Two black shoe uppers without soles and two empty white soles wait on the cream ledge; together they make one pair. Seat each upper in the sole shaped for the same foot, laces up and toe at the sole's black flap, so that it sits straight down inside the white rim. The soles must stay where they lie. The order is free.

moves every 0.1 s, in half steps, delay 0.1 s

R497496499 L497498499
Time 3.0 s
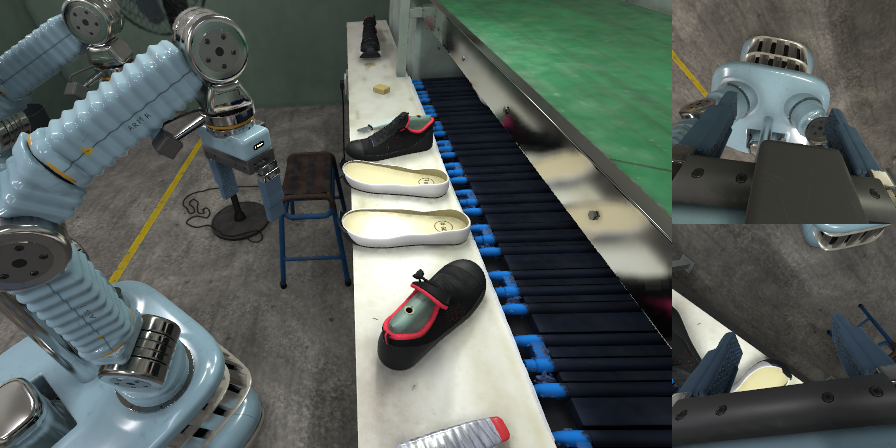C541 R463586362500600500420500560094e403567327 L400586417500600500580500440094e331567409

R509500495499500498500
R530504488497502497500
R558510478496504495500
R582514468495506491500
R601520462492506490500
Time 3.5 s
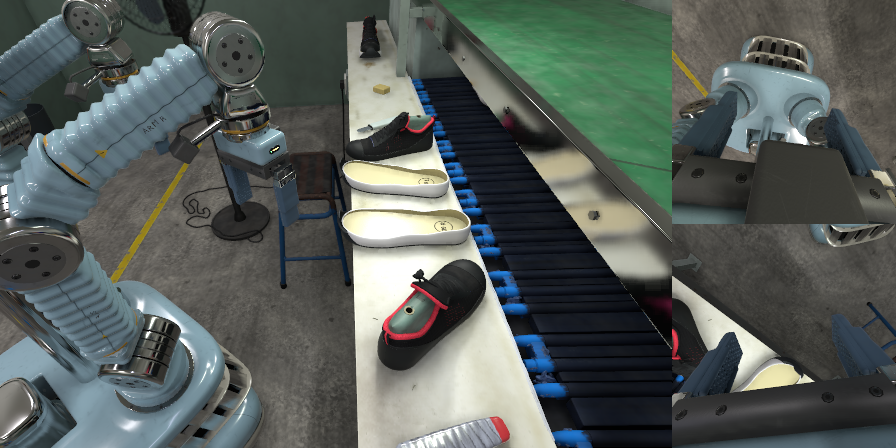C541 R473588358503600498421504562094e409567327 L400586417500600500580500440094e331567409

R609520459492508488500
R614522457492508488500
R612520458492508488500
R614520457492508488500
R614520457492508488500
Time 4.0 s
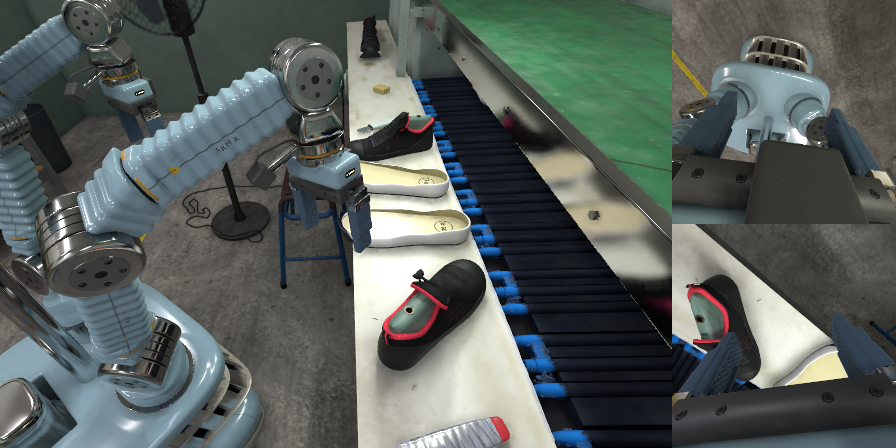C541 R501594348511599490426515566094e428572326 L400586417500600500580500440094e331567409

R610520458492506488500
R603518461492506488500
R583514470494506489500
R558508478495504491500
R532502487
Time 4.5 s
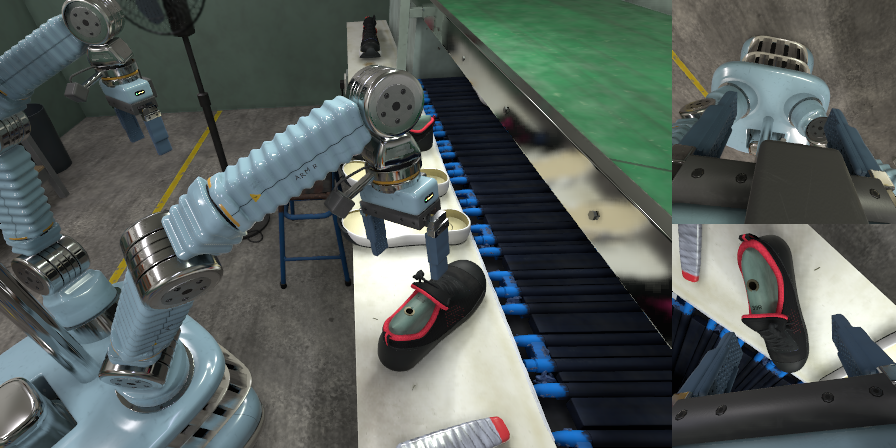C541 R524599339518597484431524569094e446580328 L400586417500600500580500440094e331567409

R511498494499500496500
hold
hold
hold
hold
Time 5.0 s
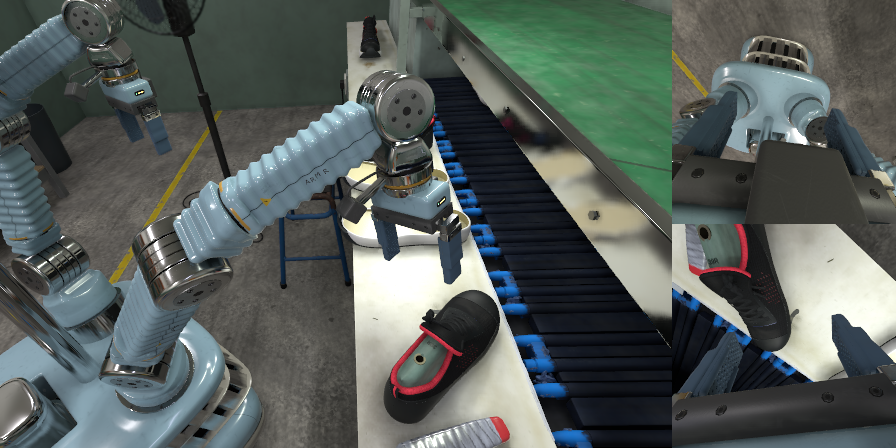C541 R526600338519597484432525569094e447581328 L400586417500600500580500440094e331567409

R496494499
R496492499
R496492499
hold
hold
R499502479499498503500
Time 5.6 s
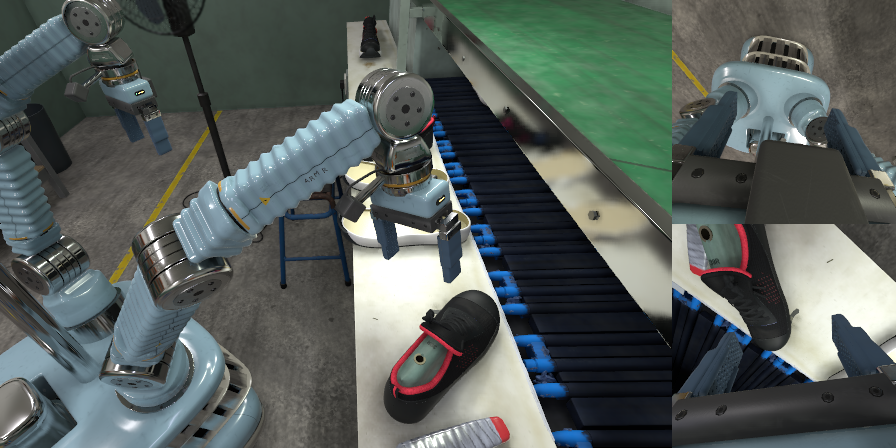C541 R526599338519597484432525569094e447581328 L400586417500600500580500440094e331567409

R502512457499498504500
R505524427499496509500
R507534413496496514500
R506546418491498516500
R505554439485500518500e523522482
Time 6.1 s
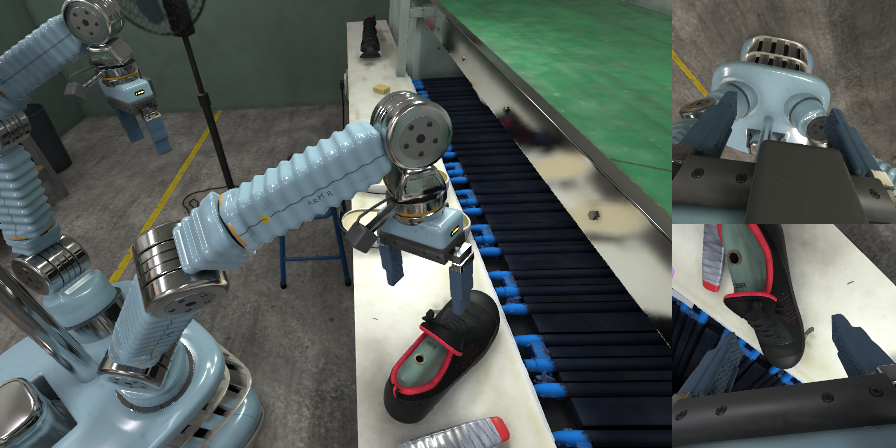C541 R527605324512598482428521566094e449583323 L400586417500600500580500440094e331567409

R502558461480504522500e533526493
R501558477474506524500e542532505
R499554484475506521500
R497546484480504517500
R496532487489504510500
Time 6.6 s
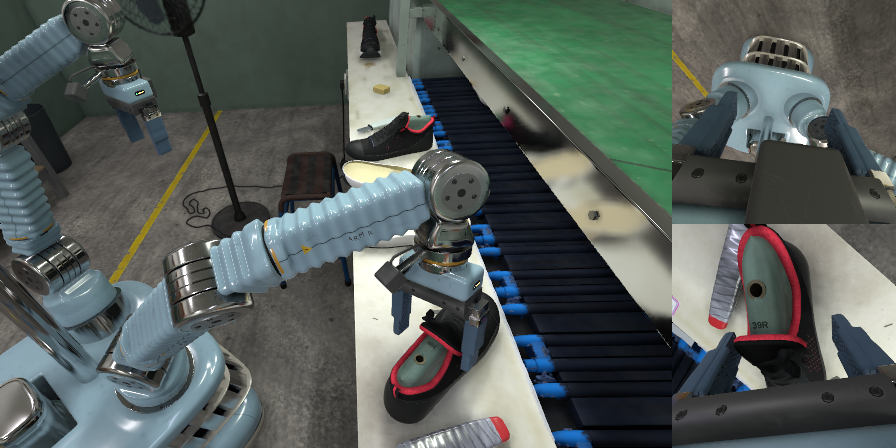C541 R528620315494593465427520565094e456589323 L400586417500600500580500440094e331567409

R496520493
R496508495
hold
hold
R498496501500500500460
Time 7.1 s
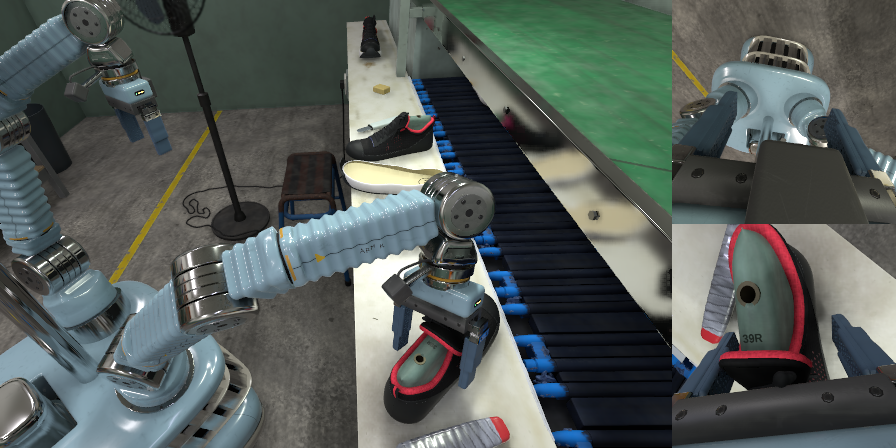C541 R527624314490592462427520566094e456589323 L400586417500600500580500440094e331567409

R498496501500500500460
R498496501500500500460
R496496501500500500460
R500500500499500498490
R503506497499500498490
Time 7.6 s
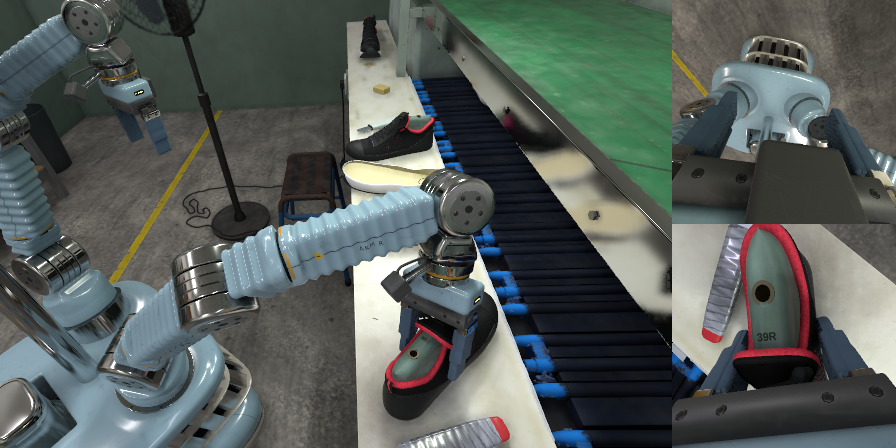C541 R527623314490592462427519565060e457589323 L399586417500600500580500440094e331567409

R501504497499500498490
R499496498497500499490
R497486499497500499490
R487462500497500499490 L498496501
R475438500499500496490
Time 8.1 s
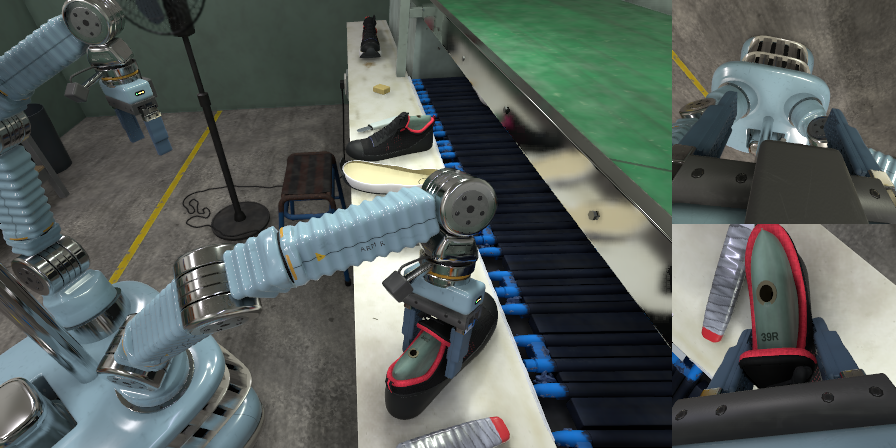C541 R527622314489592462426518565056e457589323 L400586417500600500580500440094e331567409

R463422502499500496490
R458422506499500498490e474474517
R462436507e477476527
R470450504e479480524
R481470500e488490515
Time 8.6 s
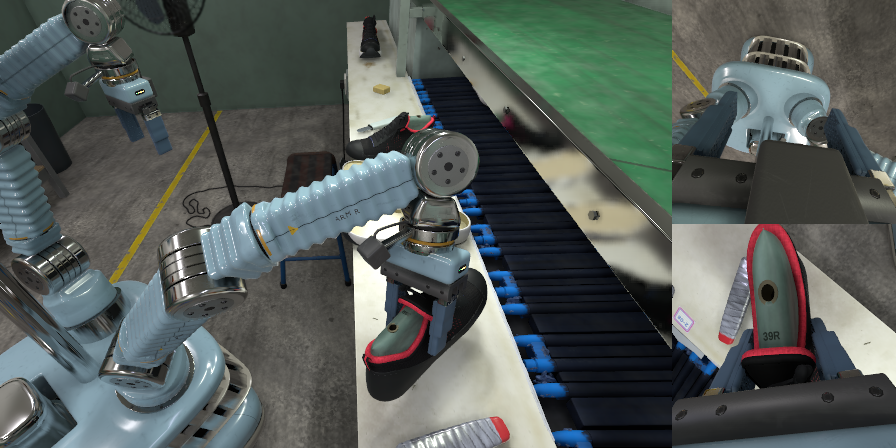C541 R519607315490592462426519565054e451583328 L400586417500600500580500440094e331567409

R490484501e496496506
Re501502502
hold
hold
R500492506501496497500
R500492513502490499500
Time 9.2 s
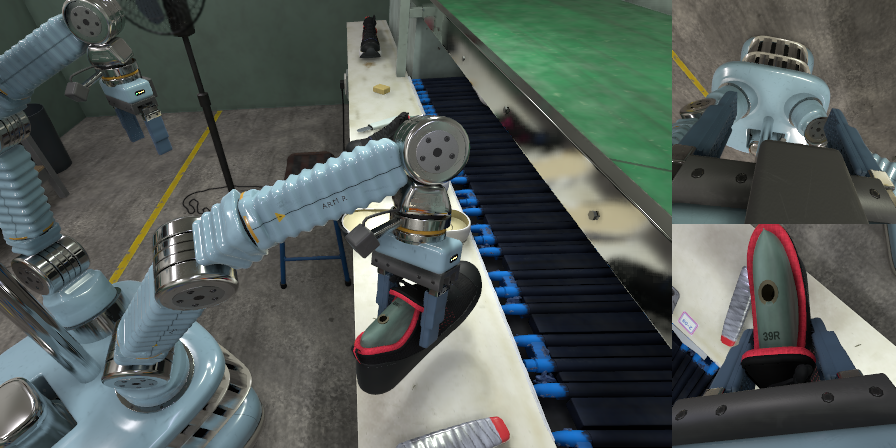C541 R518605315490592462426519565054e450583328 L400586417500600500580500440094e331567409

R502492525500480500500
R503492535500470500500
R506492542502464499500
R507492544503462501500
R507492546503460501500
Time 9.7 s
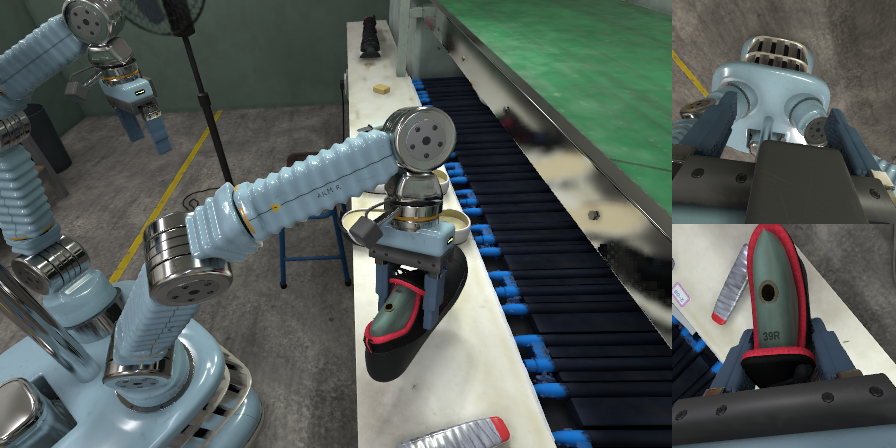C541 R519605323499592461414518547054e447580329 L400586417500600500580500440094e331567409

R505492547501458502500
R505492547503460501500
R506492549503460501500
R508492548503460501500
R506492549501458502500
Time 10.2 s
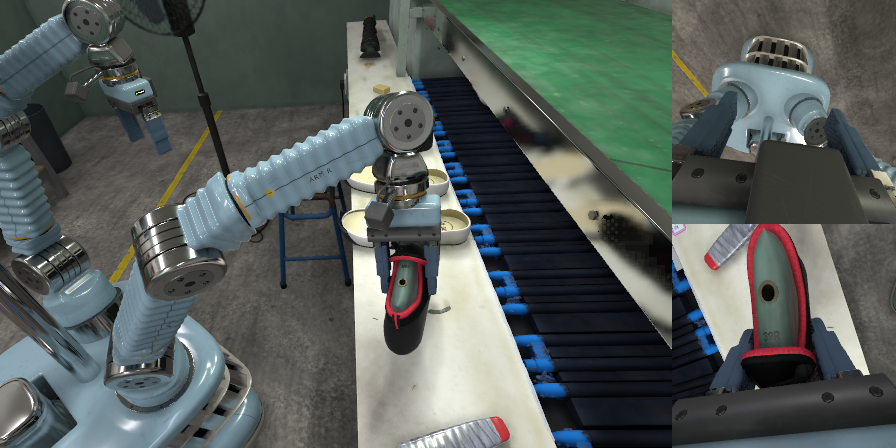C541 R522605334510593464402516514054e445579331 L400586417500600500580500440094e331567409

R505492547501460502500
R505492547501460502500
R505492547501460502500
R506492549501460502500
R506492549501460502500
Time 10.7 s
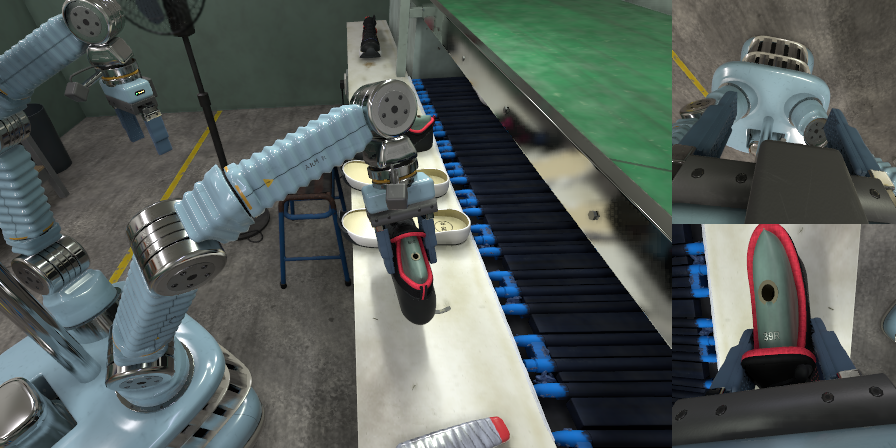C541 R524605348521593470404513475054e445578332 L400586417500600500580500440094e331567409

R506490549501460502500
R505492547501460502500
R505492547498460501500
R504492549498458501500
R505490551501458502500
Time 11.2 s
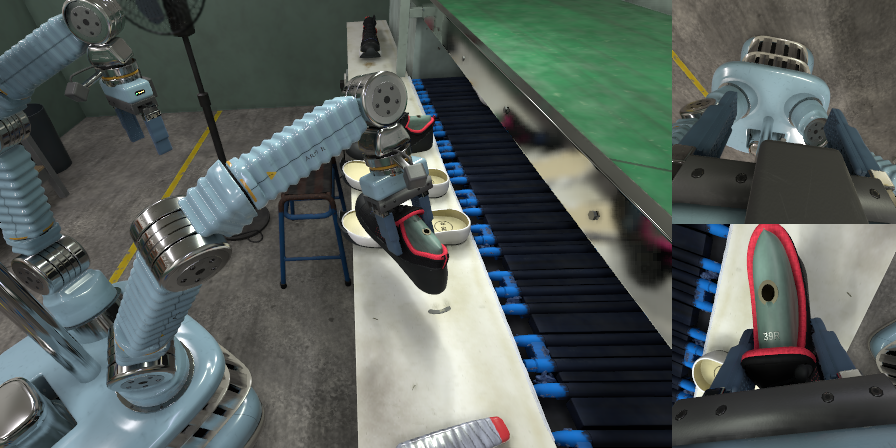C541 R526605358528593477416511446054e446579335 L400586417500600500580500440094e331567409

R503490547501460502500
R503492547499460503500
R502492550498460501500
R504492549498460501500
R503492547498460501500
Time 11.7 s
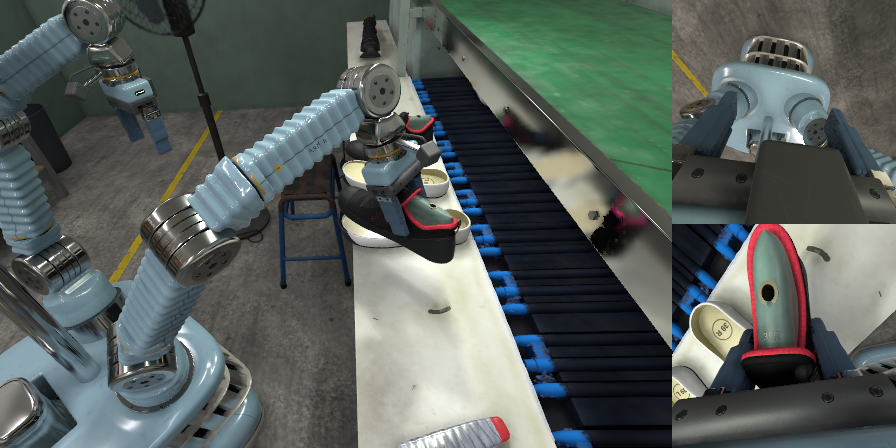C541 R528605371533594486440509420054e448580338 L400586417500600500580500440094e331567409

R503492547499460503500
R504492549498460501500
R502492550498460501500
R502492548498460501500
R503492546498462501500
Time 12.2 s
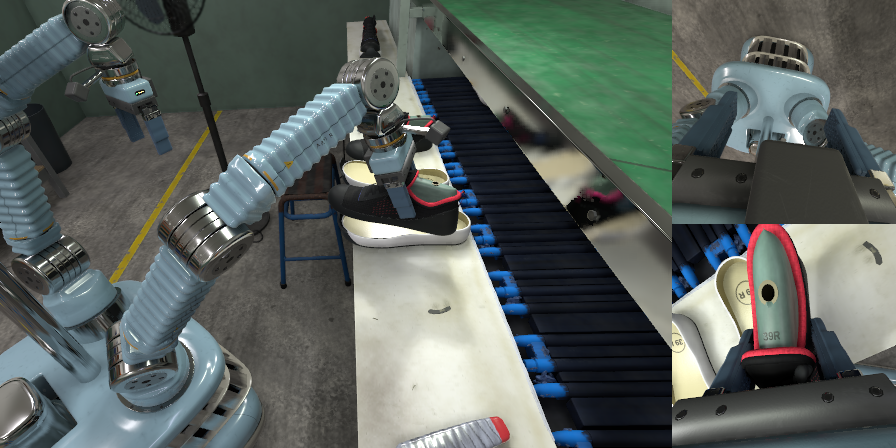C541 R530605383534594496472506404054e452583343 L400586417500600500580500440094e331567409

R507496540500466500500
R511504532500472500500
R517514520500482500500
R524524509500490500500
R525528500
